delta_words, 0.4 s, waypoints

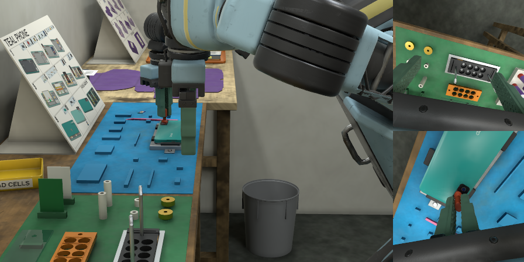R -82 424 1546, 0 100 0, -74 0 -67, 9. L -13 295 943, -1 100 1, 0 1 -100, 110. Base. Camera 477, 0 29 96, 100 0 0

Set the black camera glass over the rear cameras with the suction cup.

R down 15 away 1 tipnear 1 tipleft 1 close 9 L up 1 tipaway 0 B500500500
